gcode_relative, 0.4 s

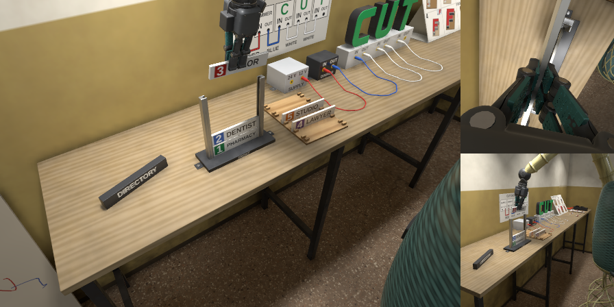R 730 -83 287, 20 3 -98, -97 14 -19, 7. Base. Camera 161 385 613, 60 -45 -66, -64 -77 -5

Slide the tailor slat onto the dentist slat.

G91 G1 X-9.0 Y29.2 Z-14.9 A-2.0 B9.6 C0.4 S0.3
